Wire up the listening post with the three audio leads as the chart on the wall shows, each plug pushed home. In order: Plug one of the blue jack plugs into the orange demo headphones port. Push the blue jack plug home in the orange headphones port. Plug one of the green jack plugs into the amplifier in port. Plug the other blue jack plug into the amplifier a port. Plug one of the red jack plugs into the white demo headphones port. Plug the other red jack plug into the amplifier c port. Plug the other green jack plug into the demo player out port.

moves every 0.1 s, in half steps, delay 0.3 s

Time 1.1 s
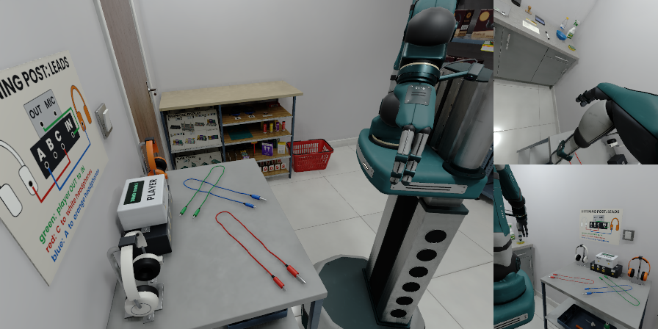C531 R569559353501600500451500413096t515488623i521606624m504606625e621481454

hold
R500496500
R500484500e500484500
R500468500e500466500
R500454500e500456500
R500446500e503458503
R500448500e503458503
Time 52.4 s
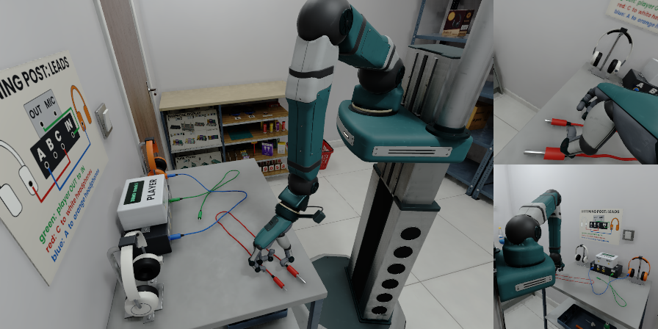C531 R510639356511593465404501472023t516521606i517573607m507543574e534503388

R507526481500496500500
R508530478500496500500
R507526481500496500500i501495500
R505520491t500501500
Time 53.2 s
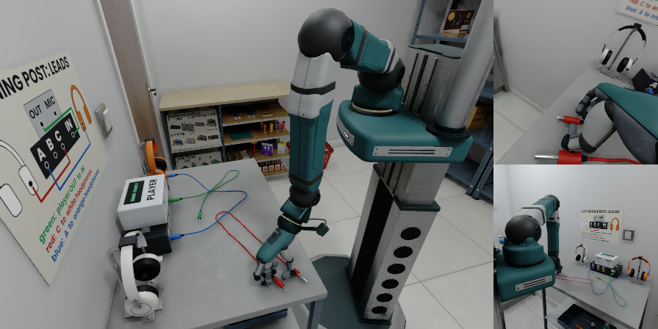C531 R512645351512593465405501469014t517526606i518566607m507543574e535510384

R500500500t501504500i501495500
hold
Rt500503500i500495500
Rt500503500i500495500
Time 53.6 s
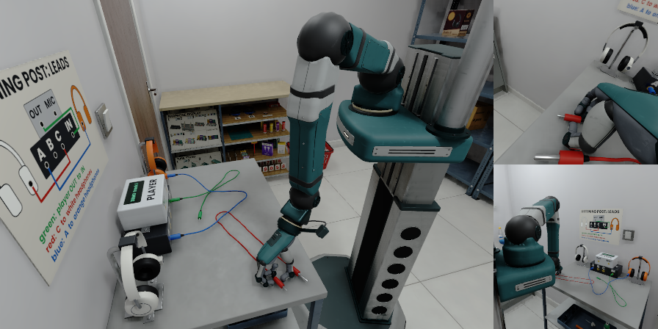C531 R512647351512593465405501469008t517529606i518561608m507543574e534511384

Rt500500499i500499499
Rt501505497i501496497m500500498
Rt501510494i502492494m500500497
Rt501511494i502491494m500500497
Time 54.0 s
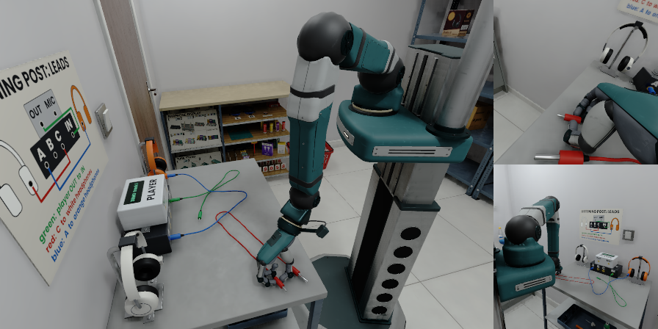C531 R512646351512593465405501469002t518532607i518556608m507543574e534511384

Rt501511495i502489495m500500497
Rm500500497
Rm500500497
Ri502489494m500500497
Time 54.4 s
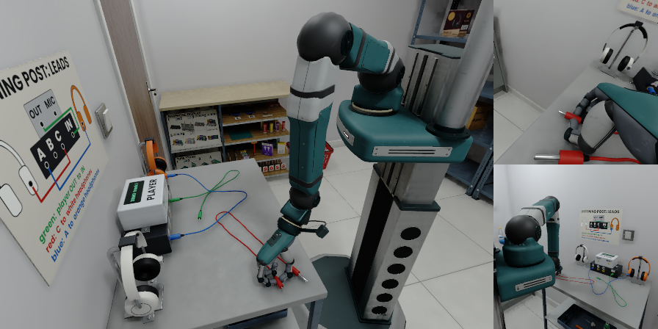C531 R512647351512593465405501469000t519534605i519556607m507543571e534511384

R500488500498502498500
R500470500497508494500t500511494m500500497
R491448504494518487500
R479432508490530479500
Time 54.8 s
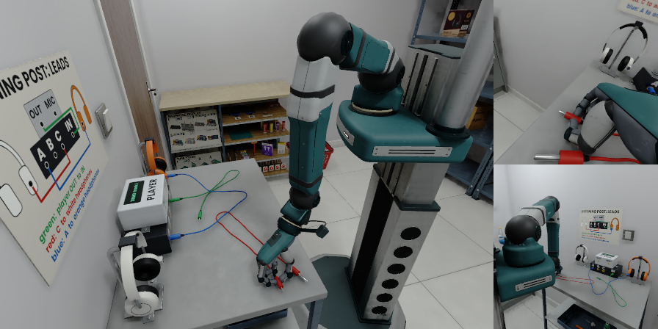C531 R512646351512593465405501469000t519534606i519555608m507543568e534511384

R461440511489540473500m500501498
R448462513487546472500
R438482517487550472500
R430494518487552472500
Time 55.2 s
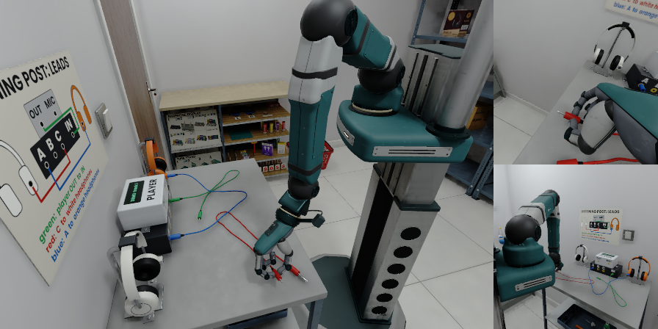C531 R510637351515590459402508481000t519534607i522555608m507543565e536501388

R429498521487552474500
R429500521487554474500
R429500521487554474500
R427500521488554476500
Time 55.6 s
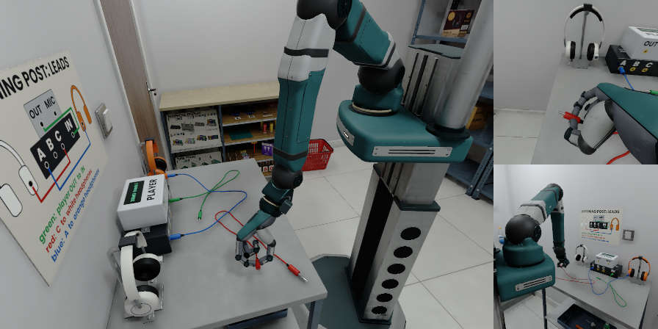C531 R498631353516582445405528514001t518534607i522555608m507544563e534496394

R427498521488552478500
R429498521488554478500
R430498520488552480500
R432500518488550480500
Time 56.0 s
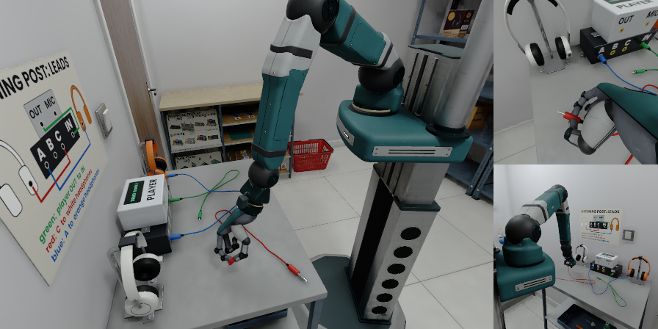C531 R483631356507574433424547544001t518534607i522555608m507544563e530498398

R434500516491546481500
R437500511493540485500
R440504505494532487500
R443506498496526491500
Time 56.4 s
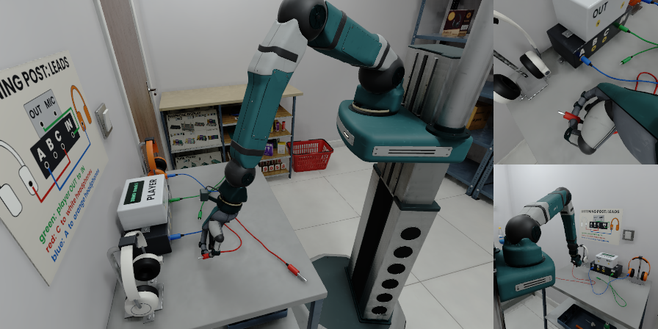C531 R468631359492568427453562563001t518534607i522555608m507544563e526501401

R455506496497518494500
R465504496497512496500
R477502498t502511494i500489493m500501499
hold
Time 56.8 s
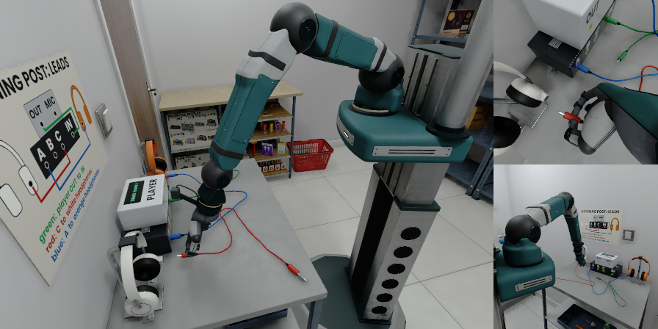C531 R455631360480566428476568569001t518534607i522555608m507544563e522507403

hold
hold
R498500498
R493500497
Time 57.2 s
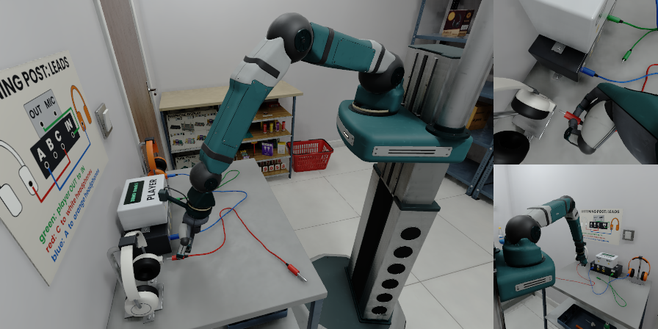C531 R450632359478566428481569570001t519534606i519555608m507545563e521510403

R491500495
R489500498
R487500498500502500500
R487500498
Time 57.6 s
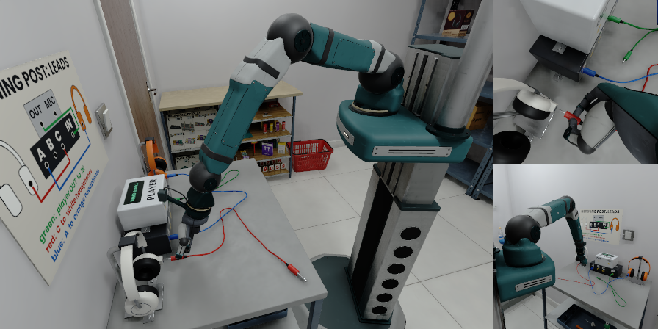C531 R450632359478566428481569569001t520534606i519555608m507545562e521511403

R491500497
hold
hold
Rt500512493i502488492
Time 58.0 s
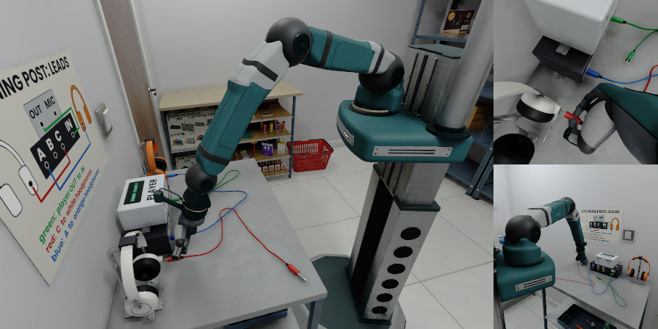C531 R447632358477566428481569570001t520534606i519555608m507545562e520513402

Rt500514492i503487491
R496496499
R494496499502500498500i502486490
R496496501
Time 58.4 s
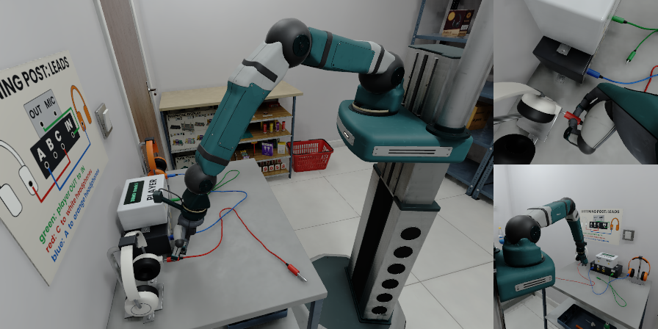C531 R447632358477566428481569570001t519534606i519555608m507545562e520513402

R496496501502498498500
R494496499502498498500
R492496499503502495500
R489496498503504491500
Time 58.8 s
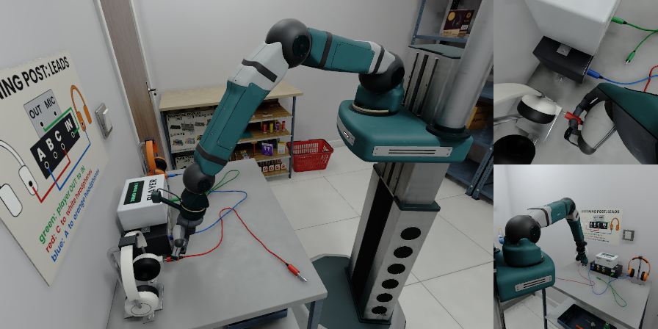C531 R447632358478567429482569570001t518535606i519555608m507545562e520513403

R487496496504506489500
R487496496504506489500
R487496496503508491500
R485496497503508491500
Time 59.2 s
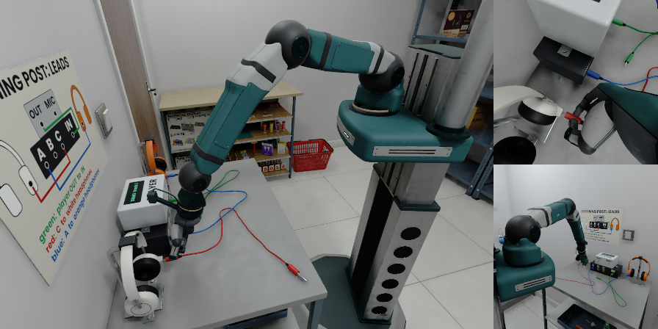C531 R446632358480569430485568571001t518534606i519555608m507545562e519514403

R483498495501508494500
R483498495501508496500
R481498495
R481498495500502498500
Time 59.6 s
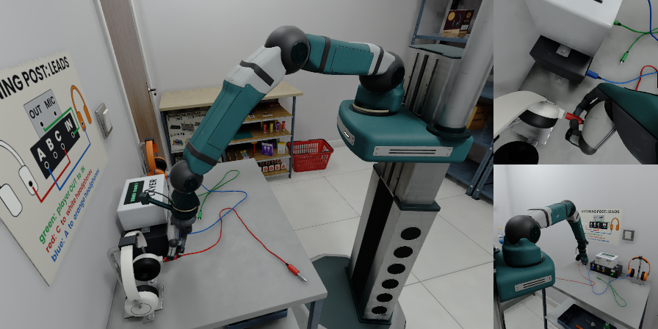C531 R445631358482572433494567574001t516535606i519555608m507545562e519517402

R483498497
hold
R485498497500500500500t506513493
Rt505513492
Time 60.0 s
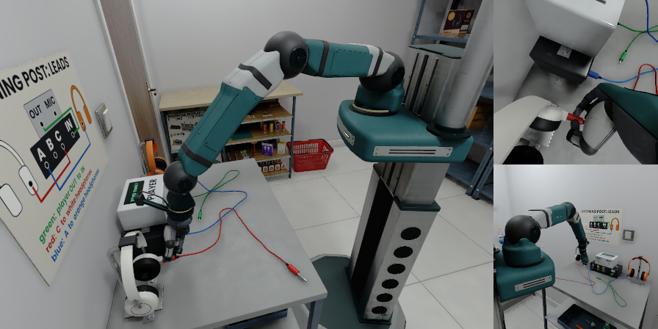C531 R444632357481573434498567574000t515535606i519556608m507545562e518519402

hold
Rt504511495i502488493
R494496499t502504498i501495497
R498496500t500499500i499501500
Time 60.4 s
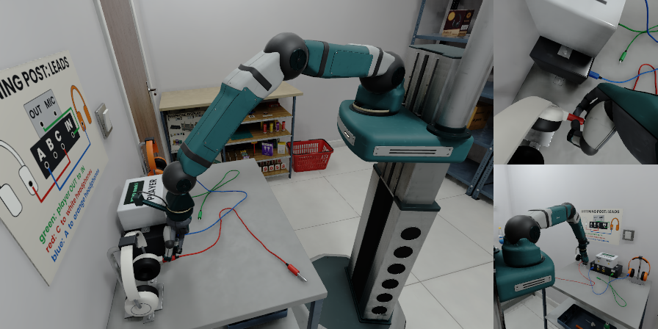C531 R444632357481573434499567574000t514535606i519556608m507545562e518519402

R500498500t501496500i498503499
R502496502t501494500i499505499
R510486512t500484501i498516499m500499505
R523474524t501487501i498518500m500499506
